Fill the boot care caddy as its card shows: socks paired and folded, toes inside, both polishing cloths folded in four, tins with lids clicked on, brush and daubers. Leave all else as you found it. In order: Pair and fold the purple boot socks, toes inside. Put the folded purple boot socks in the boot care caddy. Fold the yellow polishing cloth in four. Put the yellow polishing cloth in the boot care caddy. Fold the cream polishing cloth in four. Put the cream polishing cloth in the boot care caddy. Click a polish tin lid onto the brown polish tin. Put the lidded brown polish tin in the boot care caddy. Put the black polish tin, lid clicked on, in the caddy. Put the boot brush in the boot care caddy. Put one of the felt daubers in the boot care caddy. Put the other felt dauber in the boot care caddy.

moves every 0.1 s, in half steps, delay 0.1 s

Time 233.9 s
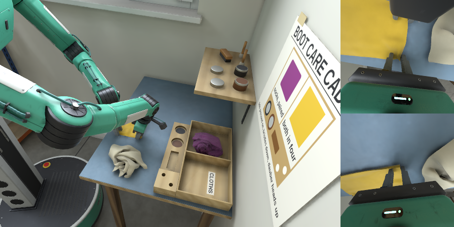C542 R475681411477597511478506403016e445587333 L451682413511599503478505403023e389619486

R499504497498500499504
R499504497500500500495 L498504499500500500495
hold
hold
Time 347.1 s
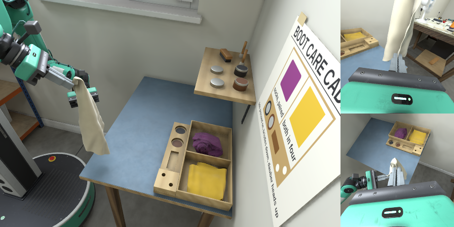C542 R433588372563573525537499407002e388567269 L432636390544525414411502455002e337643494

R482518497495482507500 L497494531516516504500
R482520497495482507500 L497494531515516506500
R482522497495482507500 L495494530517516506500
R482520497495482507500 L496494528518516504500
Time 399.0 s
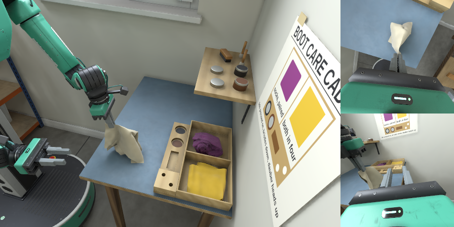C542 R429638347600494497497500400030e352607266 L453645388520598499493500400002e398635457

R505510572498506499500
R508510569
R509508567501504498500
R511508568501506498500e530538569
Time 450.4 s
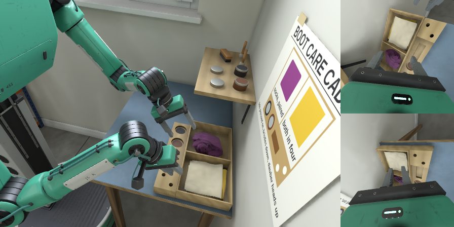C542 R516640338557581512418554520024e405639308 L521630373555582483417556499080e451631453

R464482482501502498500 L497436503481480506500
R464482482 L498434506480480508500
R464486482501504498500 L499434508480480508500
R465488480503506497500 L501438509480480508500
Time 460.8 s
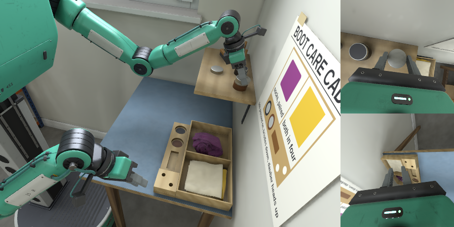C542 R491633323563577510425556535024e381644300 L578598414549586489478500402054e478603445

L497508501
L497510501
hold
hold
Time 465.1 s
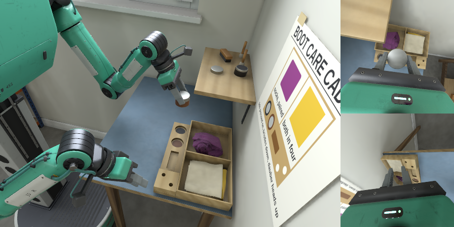C542 R491633323563577511425556535024e381644300 L521614397554583488478500402054e443636444

L487578506502500507500
L492576505
L496574505500500504500
L500572504
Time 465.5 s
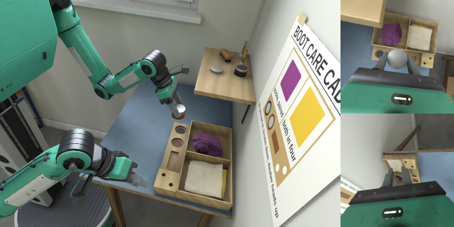C542 R491633323563577510425556535024e381644300 L519629398551585488478500402054e433641448

L502568505501500503500
L502568505501500503500
L505568504
L505568504499500502500
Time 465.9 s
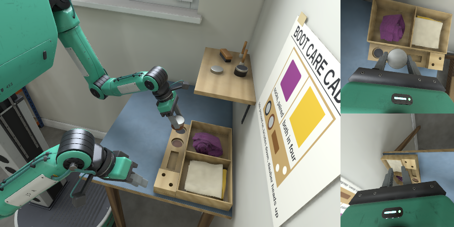C542 R491633323563577510425556535024e381643300 L520647399548587489478500402054e426643451

L505568504
L506568502
L504564501500500500500
L501550503
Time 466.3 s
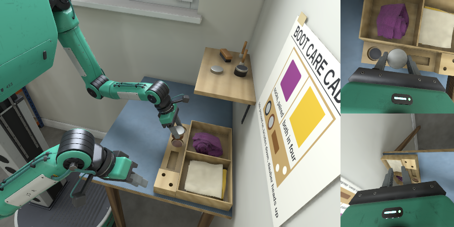C542 R491633323563577510425556535024e381643300 L522663400547587489478500402054e422645453

L501532503
L499516502
hold
hold
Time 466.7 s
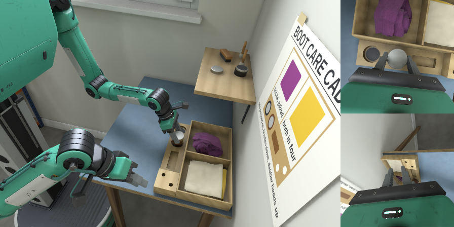C542 R491633323563577510425556535024e381643300 L522670400547587489478500402054e420645454

hold
L500500500
L501504498501500498500
L501506496500500496500
L501508498
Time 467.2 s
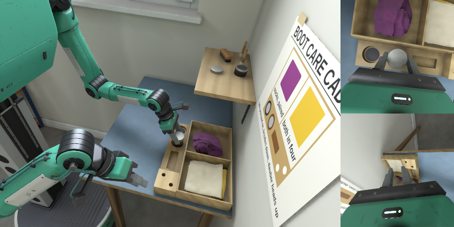C542 R491633323563577510425556535024e381644300 L523671399548587489478500402054e420645454

L498508499
L497510501
L497510501
L499508502
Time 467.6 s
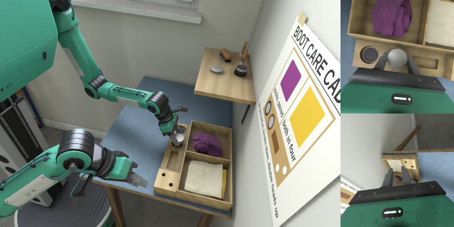C542 R491633323563577510425556535024e381643300 L523673399549587489478500402054e419645454

L499508502
L497508501
L497506501
hold
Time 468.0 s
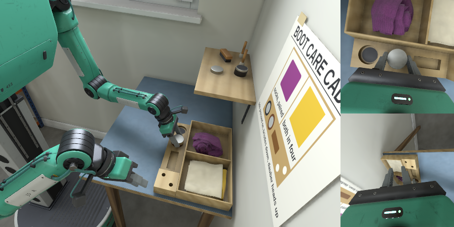C542 R491633323563577510425556535024e381643300 L523675399549586489478500402054e418646454

L497498501
hold
L500498500
hold
hold
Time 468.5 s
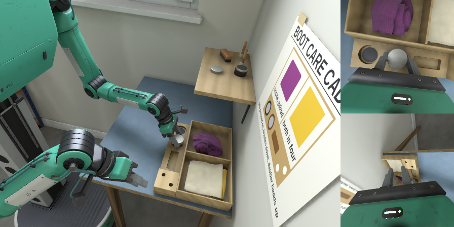C542 R491633323563577510425556535024e381644300 L523675399549587489478500402054e418646454

hold
L497498501500500500516
hold
hold
hold
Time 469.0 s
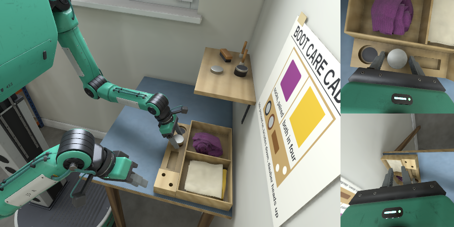C542 R491633323563577510425556535024e381644300 L523675399549587489478500402070e418646454

hold
L500496500
L500492500
L497476501
L495460502
L495468502
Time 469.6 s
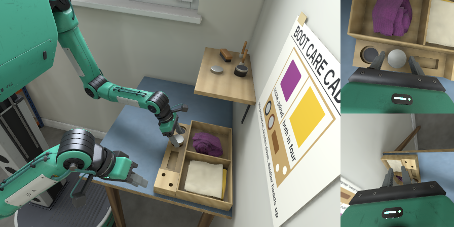C542 R491633323563577510425556535024e381644300 L523673399549587489478500402070e419645454

hold
hold
hold
L498498499
L496490499
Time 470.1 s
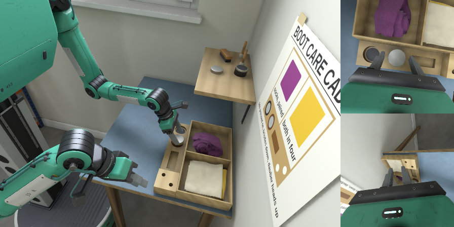C542 R491633323563577510425556535024e381644300 L522669399549587489478500402070e419645454

L494472500
L491454501
L488436498
L488426498
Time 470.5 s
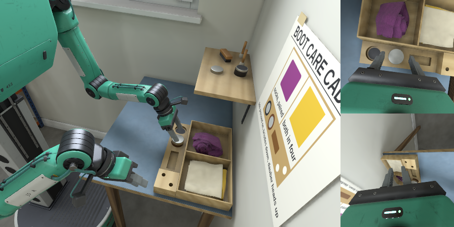C542 R491633323563577510425556535024e381643300 L521662399549587489478500402070e420645453

L490422498501500498500
L492422499
L494422498499500497500
L496422499
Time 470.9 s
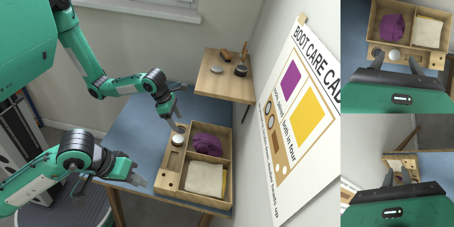C542 R491633323563577510425556535024e381644300 L519645399550586489478500402070e424644451

L496424500499500497500
L497422501500500496500
L500418500500500496500
L503416499500500496500
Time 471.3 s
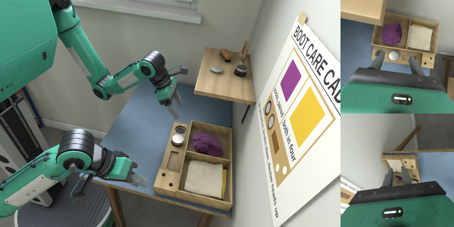C542 R491633323563577510425556535024e381644300 L519628399552585488478500402070e431641448

L506414500498498495500
L508416501498498493500
L510424502498500493500
L514436507500500496500
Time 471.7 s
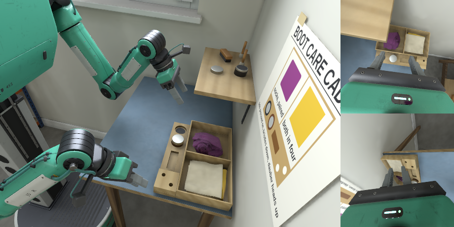C542 R491633323563577510425556535024e381644300 L520612398556582488479500402070e442636443

L523450517
L534460530
L546466547
L552470560
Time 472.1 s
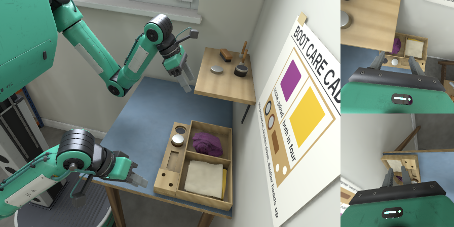C542 R491633323563577511425556535024e381644300 L527599403557581488479500402070e451630442

L555478565
L553486564
L550494561499500502500
L546500560
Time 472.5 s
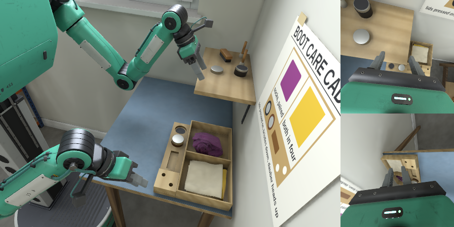C542 R491633323563577510425556535024e381644300 L539595417557582488479500402070e458625449

L545500562501500503500
L545500564502500505500
L543502561502500505500
L542506558500500504500
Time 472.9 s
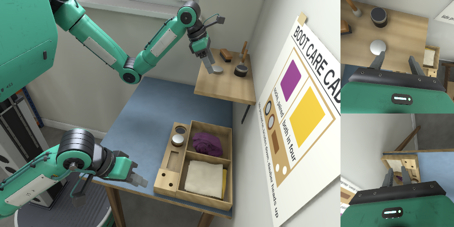C542 R491633323563577510425556535024e381644300 L550596431553584488478500402070e463621456

L540512558500500504500
L535516549502500505500
L523518534502500505500
L513518522
